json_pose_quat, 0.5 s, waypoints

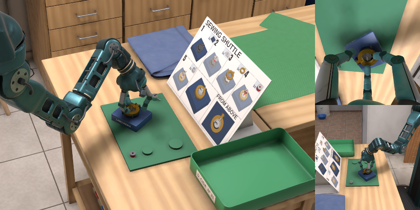R 527 158 71, 1 0 -100, -81 59 -1, 45, tips 0 -42 156, 21 12 151, -23 13 151. Camera -173 -1049 1220, 43 64 -63, 85 -53 3
{"arm": {"position": [0.527, 0.158, 0.071], "rotation": [0.008, -0.455, 0.891, -0.001], "gripper": 0.045, "thumb": [0.000, -0.042, 0.156], "index": [0.021, 0.012, 0.151], "middle": [-0.023, 0.013, 0.151]}}

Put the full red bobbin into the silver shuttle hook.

{"arm": {"position": [0.511, 0.133, 0.094], "rotation": [-0.001, -0.474, 0.880, 0.000], "gripper": 0.047, "thumb": [0.000, -0.029, 0.153], "index": [0.028, 0.016, 0.154], "middle": [-0.025, 0.015, 0.153]}}
